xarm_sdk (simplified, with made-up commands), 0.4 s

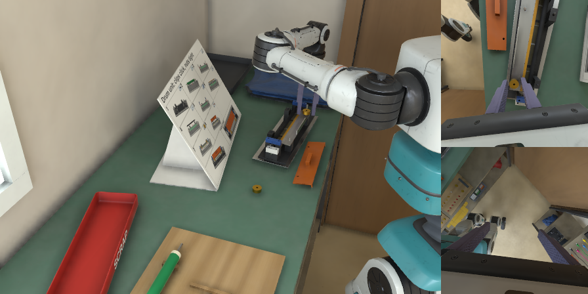R 290 -331 321, 0 0 -100, 0 -100 0, 128. L 543 121 67, 0 0 -100, 42 91 0, 34. Base. Camera -620 752 782, 80 -24 -55, -28 -96 1
right.set_servo_cartesian([290.1, -331.3, 320.8, -180.0, 0.0, -0.1])
right.set_gripper_position(850)
left.set_servo_cartesian([543.2, 121.5, 67.4, 179.9, 0.0, 155.1])
left.set_gripper_position(227)
base.move(0.0, 0.0, 0.0)

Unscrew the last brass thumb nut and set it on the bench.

right.set_servo_cartesian([290.2, -331.3, 320.9, -180.0, 0.0, -0.1])
left.set_servo_cartesian([543.6, 121.5, 67.2, 180.0, 0.0, 169.4])
left.set_gripper_position(1)
base.move(-0.1, -0.1, 0.0)
